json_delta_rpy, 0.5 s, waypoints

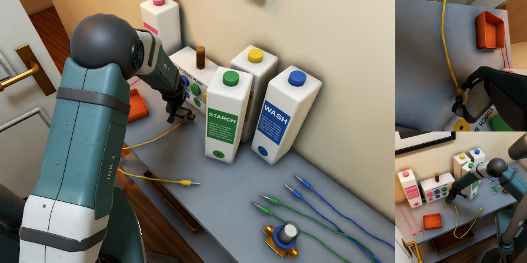R 363 495 31, 60 -12 -79, -50 71 -49, 4, tips 18 33 106, 18 59 108, 6 46 63. Base. Camera 234 -94 760, 16 58 -80, 96 -27 -1

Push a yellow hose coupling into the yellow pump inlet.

{"arm": {"position": {"x": 21.0, "y": -18.8, "z": 0.2}, "rotation": {"roll": -1.5, "pitch": -0.4, "yaw": 0.1}, "grip": 0.00, "thumb": {"thumb_x": 0.3, "thumb_y": 7.3, "thumb_z": -4.1}, "index": {"index_x": 1.4, "index_y": -8.3, "index_z": -4.1}, "middle": {"middle_x": 0.0, "middle_y": -0.8, "middle_z": -0.3}}}
